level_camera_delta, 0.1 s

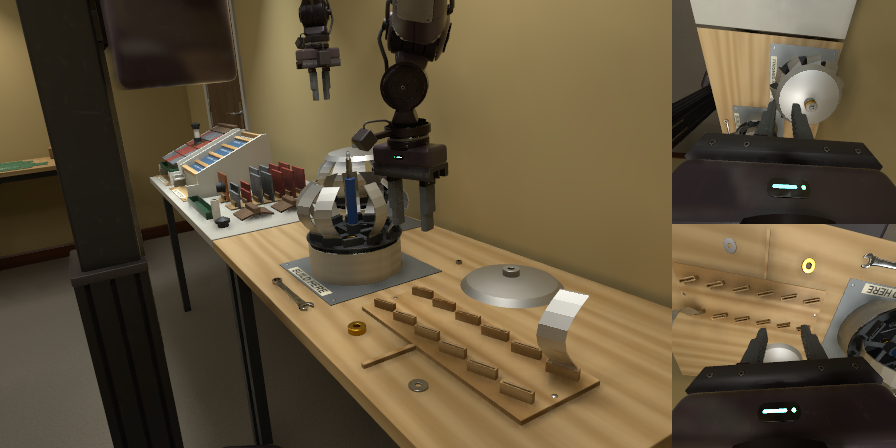R 104 231 760, 2 100 3, -68 -1 74, 48. L -44 51 1393, 0 100 -1, 89 0 46, 22. Base. Camera 1183, -2 29 96, 100 8 0

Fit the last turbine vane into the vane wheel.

R537510453501507499500 L500500500500500500500 B500500500
